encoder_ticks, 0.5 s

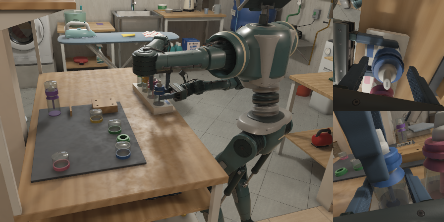R joints 35 1 -81 93 -19 -19 -126, 353 273 81, 37 92 -8, 93 -38 -1, 53. L joints 88 71 -88 128 -91 90 -147, 353 273 124, 1 0 -100, 42 91 0, 67. Torso joints 417. Base. Camera -602 1170 639, 64 -63 -44, -69 -72 3
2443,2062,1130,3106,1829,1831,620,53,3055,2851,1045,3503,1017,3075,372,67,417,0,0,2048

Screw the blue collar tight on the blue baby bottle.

2442,2062,1130,3105,1828,1832,620,44,3050,2850,1048,3503,1016,3078,1097,67,418,0,0,2048
